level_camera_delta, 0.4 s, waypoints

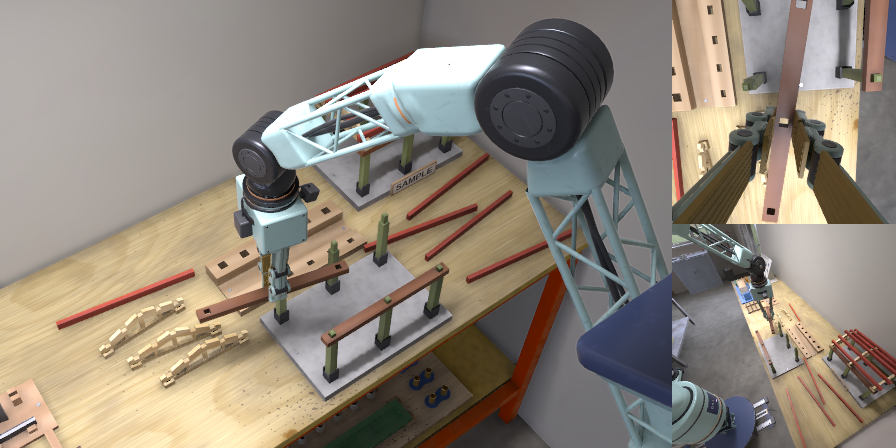R -81 1180 895, -1 100 -1, 42 0 -91, 21. Base. Camera 1379, 2 75 66, 100 -3 0

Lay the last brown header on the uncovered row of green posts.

R588468610501481498479
